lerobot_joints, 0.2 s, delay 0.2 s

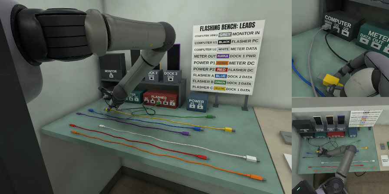R joints 95 64 37 111 -18 28 -12, 487 -187 30, 25 58 -78, 92 -40 0, 5, tips 13 27 104, 13 50 104, 5 38 53, -8 35 48. Torso joints 810. Base. Camera -330 -268 362, 94 -13 -33, -16 -99 -5
{"j1.pos": 95.4, "j2.pos": 64.1, "j3.pos": 37.3, "j4.pos": 111.1, "j5.pos": -18.4, "j6.pos": 28.4, "j7.pos": -11.7, "grip.pos": 6, "thumb_x.pos": 13.3, "thumb_y.pos": 26.7, "thumb_z.pos": 104.1, "index_x.pos": 13.5, "index_y.pos": 50.2, "index_z.pos": 104.4, "middle_x.pos": 5.4, "middle_y.pos": 37.5, "middle_z.pos": 53.0, "ring_x.pos": -8.2, "ring_y.pos": 35.5, "ring_z.pos": 47.7, "t1.pos": 810.0, "forward.pos": 0.0, "left.pos": 0.0, "turn_left.pos": 0.0}

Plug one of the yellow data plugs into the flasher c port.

{"j1.pos": 97.4, "j2.pos": 64.6, "j3.pos": 36.2, "j4.pos": 112.2, "j5.pos": -16.9, "j6.pos": 28.3, "j7.pos": -12.9, "grip.pos": 0, "thumb_x.pos": 14.1, "thumb_y.pos": 34.9, "thumb_z.pos": 102.0, "index_x.pos": 14.5, "index_y.pos": 44.1, "index_z.pos": 102.4, "middle_x.pos": 5.3, "middle_y.pos": 37.7, "middle_z.pos": 52.8, "ring_x.pos": -8.2, "ring_y.pos": 35.5, "ring_z.pos": 47.6, "t1.pos": 810.1, "forward.pos": 0.0, "left.pos": 0.0, "turn_left.pos": 0.0}
